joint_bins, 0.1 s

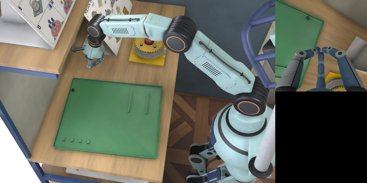R joints 13 43 60 4 58 80, 660 -149 117, 21 -2 -98, -8 -100 1, 6, tips 0 -11 147, 9 6 147, -9 5 146. Torso joints 274. Base. Camera 290 795 1255, 9 -59 -81, -98 -17 1

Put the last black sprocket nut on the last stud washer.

121 137 111 126 132 105 10 128 128 128 128 128 128 128 128 128 128 128 128 128
